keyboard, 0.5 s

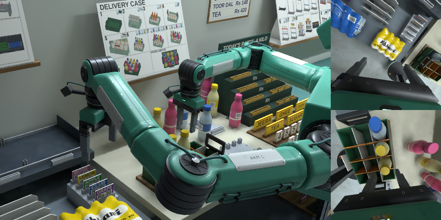R 127 722 1385, 0 100 0, -68 0 74, 54. L -129 592 990, 1 100 0, 46 0 89, 110. Base. Camera 901, 3 43 90, 100 -7 0

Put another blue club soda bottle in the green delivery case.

R> d34 r5 w82 L> d1
